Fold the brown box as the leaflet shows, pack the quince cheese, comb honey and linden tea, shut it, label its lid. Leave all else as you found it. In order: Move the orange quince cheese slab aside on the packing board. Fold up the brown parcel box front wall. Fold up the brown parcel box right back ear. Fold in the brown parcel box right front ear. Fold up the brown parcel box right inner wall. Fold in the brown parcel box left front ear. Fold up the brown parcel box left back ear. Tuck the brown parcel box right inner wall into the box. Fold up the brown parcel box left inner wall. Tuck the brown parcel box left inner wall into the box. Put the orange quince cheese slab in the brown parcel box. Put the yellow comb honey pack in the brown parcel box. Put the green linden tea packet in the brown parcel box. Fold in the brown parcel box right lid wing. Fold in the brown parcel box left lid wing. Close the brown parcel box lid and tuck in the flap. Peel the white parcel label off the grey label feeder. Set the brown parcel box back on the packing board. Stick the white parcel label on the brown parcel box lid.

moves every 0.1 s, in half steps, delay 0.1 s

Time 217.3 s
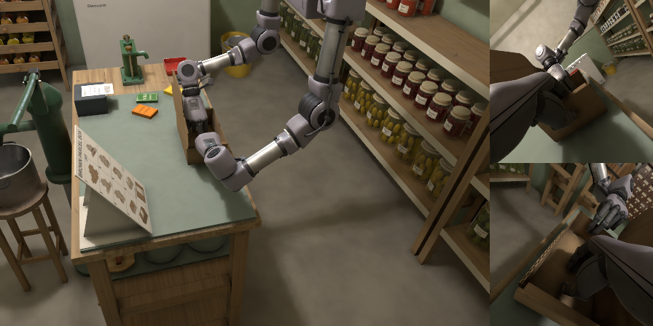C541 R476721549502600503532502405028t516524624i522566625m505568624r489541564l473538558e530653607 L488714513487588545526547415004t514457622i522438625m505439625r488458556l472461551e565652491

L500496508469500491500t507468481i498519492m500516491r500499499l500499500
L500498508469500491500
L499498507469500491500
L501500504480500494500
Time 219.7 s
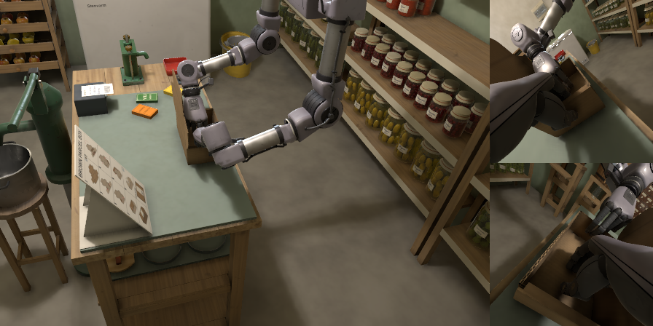C541 R476721549502600503532502405028t516525624i522566625m505568624r489541564l473538558e530653607 L487714513495598519528520406003t515458623i522440624m505440623r488457555l472460551e568653495

R507520507 L504500496534498509500
L503500494535498510500
L503500497531500509500
L501498501508500503500
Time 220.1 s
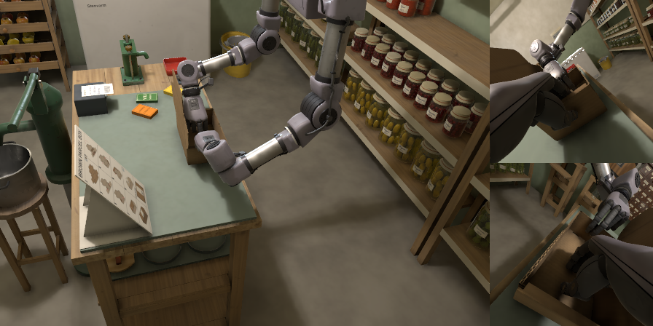C541 R476721549502600503532502405028t516525624i522566625m505568624r489541564l473538558e530653607 L488714513488590542526544414003t515457622i522439625m505439624r488457556l472460551e565652491

L501496504484500496500t507468482i498520491
L500496506472500491500
L500496508469500491500
L500498508468500490500
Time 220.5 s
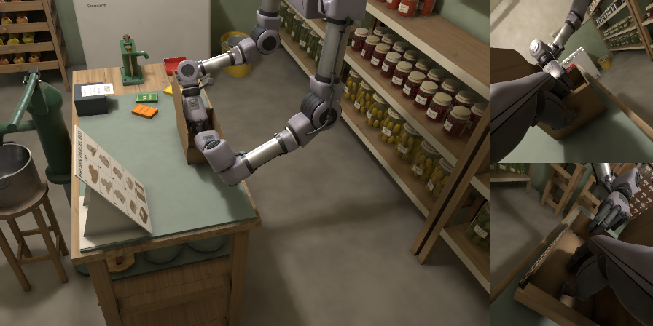C541 R476721549502600503532502405028t516524624i522566625m505568624r489541564l473538558e530653607 L487714513490593536527537411003t515457622i522439625m505439624r488457556l472460551e566652492

L500500506469500491500
L501500504480500494500
hold
hold
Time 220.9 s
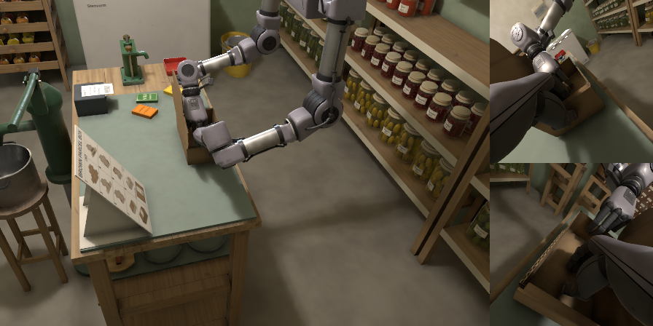C541 R476721549502600503532502405028t516525624i522567625m505569624r489541564l473538558e530653607 L487714513495599516528517406003t515458623i522440624m505440623r488457555l472460551e568653496

L503502497514500503500
L503502497528500509500
L504502496535500510500
L504500496534500509500
